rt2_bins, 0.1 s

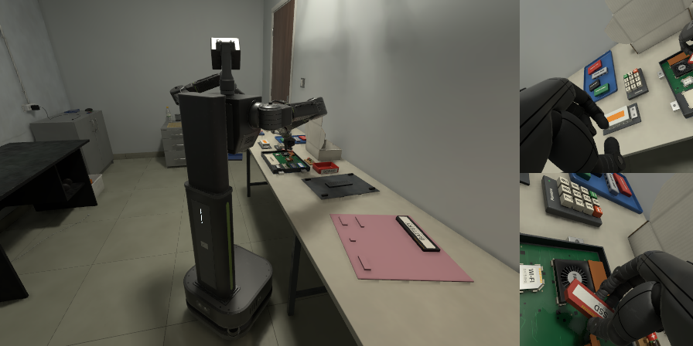R 581 -48 73, 0 -1 -100, 100 2 0, 17, tips 13 25 104, 19 54 105, 5 54 105, -8 35 48, -18 35 43. L 488 263 340, 0 0 -100, -90 43 0, 5, tips 15 -27 91, 15 -52 92, 5 -36 62, -8 -33 55, -17 -33 50. Base. Camera -781 -711 572, 77 49 -41, 55 -84 1

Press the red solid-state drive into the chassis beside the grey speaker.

0 124 126 128 130 129 142 249 128 128 128 128 128 128 128 128 128 128 128 128 128 128 128 128 128 128 128 128 128 240 128 128 128 128 128 128 128 128 128 128 128 128 128 128 128 128 128 128
